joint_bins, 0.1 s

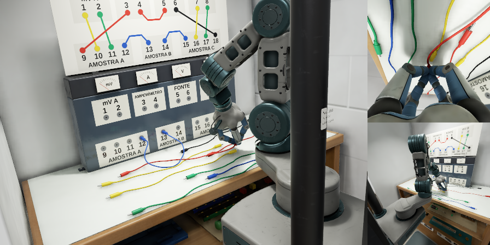R joints 23 -47 -10 146 37 39 25, 457 -139 53, 15 -43 -89, 87 -37 33, 1, tips 0 -12 157, 13 0 157, 0 8 155, -9 0 155. Torso joints 582. Base. Camera -341 549 441, 83 -49 -28, -53 -84 -10

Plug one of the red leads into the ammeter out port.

140 98 129 128 129 132 138 0 128 128 128 128 128 128 128 128 128 128 128 128 128 128 128 128
